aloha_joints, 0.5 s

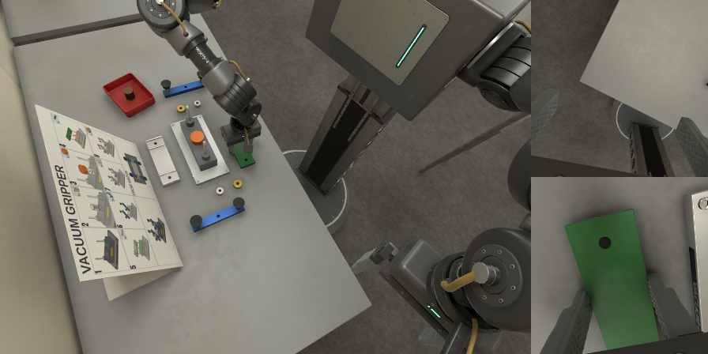R joints 76 19 -119 115 -64 -27 -70, 357 -154 14, 0 0 -100, 96 -28 0, 51. L joints 138 33 -133 94 -75 38 141, 533 342 434, 0 0 -100, 0 -100 0, 110. Torso joints 838. Base. Camera 714 206 840, -38 -25 -89, -73 67 12
[2.408, 0.576, -2.328, 1.643, -1.302, 0.655, 2.461, 1.00, 1.319, 0.334, -2.084, 2.011, -1.115, -0.466, -1.229, 0.47, 0.838, 0.000, 0.000, 0.000]

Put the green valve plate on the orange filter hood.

[2.408, 0.576, -2.327, 1.644, -1.302, 0.655, 2.462, 1.00, 1.484, 0.366, -2.015, 2.172, -1.215, -0.336, -1.096, 0.38, 0.838, 0.000, 0.000, 0.000]
